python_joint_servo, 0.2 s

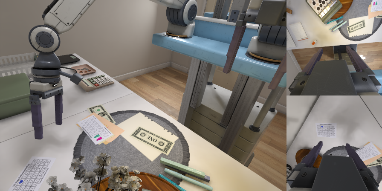R joints 0 65 68 18 36 35, 882 -138 861, 21 18 -96, -71 -64 -28, 80. L joints 6 -1 132 0 49 -6, 550 215 1079, 0 0 -100, 0 -100 0, 80. Torso joints 758. Camera 932 300 1206, -59 -62 -52, -75 66 6
right.servo_j([-0.004, 1.131, 1.187, 0.316, 0.628, 0.603])
right.gripper.move(0.080)
left.servo_j([0.109, -0.018, 2.309, 0.000, 0.852, -0.109])
left.gripper.move(0.080)
torso.move(0.758)

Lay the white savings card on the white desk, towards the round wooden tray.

right.servo_j([-0.003, 1.124, 1.190, 0.312, 0.636, 0.605])
left.servo_j([0.109, -0.019, 2.309, 0.000, 0.852, -0.109])
